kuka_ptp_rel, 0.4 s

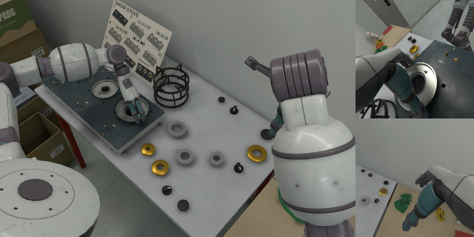R joints 136 36 -51 95 72 -115 48, 717 -171 582, 0 0 -100, 100 0 0, 119, tips 21 -14 152, 30 130 154, 6 130 155. L joints 118 78 -92 94 129 -78 -89, 621 465 95, 4 -6 -100, 13 99 -5, 119, tips 21 26 146, 31 -131 152, 6 -130 154. Torso joints 367. Base. Camera 188 -366 1183, 40 48 -78, 77 -63 1

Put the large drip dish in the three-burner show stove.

L: PTP_REL {A1 -0.66, A2 -0.09, A3 -0.05, A4 -0.12, A5 -0.08, A6 0.52, A7 -0.46}
L: GRIP(118.5)
